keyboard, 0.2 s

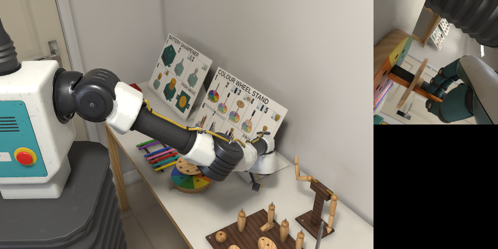R 17 833 1047, -55 16 82, -83 3 -56, 7, tips 15 36 124, 24 57 125, 6 58 125, -10 40 64, -21 39 58. Base. Camera 1746, -3 55 83, 100 5 0

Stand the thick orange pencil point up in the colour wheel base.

> f2 x3
